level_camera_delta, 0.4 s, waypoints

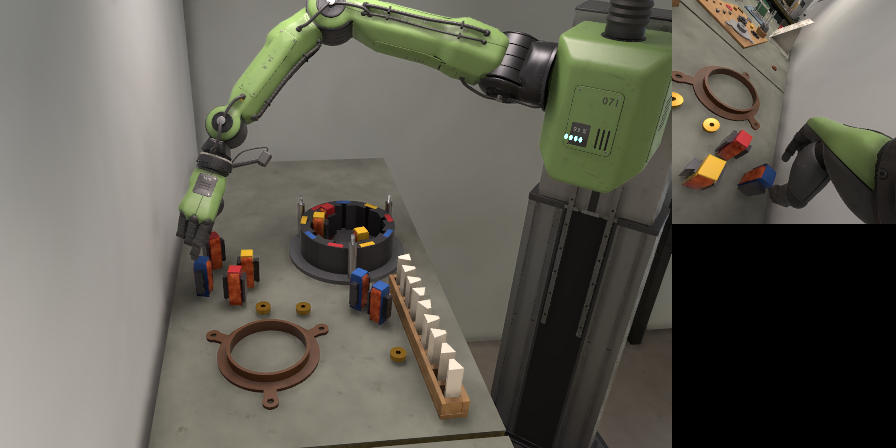R -238 618 970, -24 97 4, -15 0 -99, 23, tips 15 21 124, 15 73 125, 6 43 74, -10 40 66. Base. Camera 725, 1 50 86, 100 -2 0

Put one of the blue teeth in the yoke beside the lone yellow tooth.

R500531501500500501501t500500500i499500500m500500499r500500500 B500500500
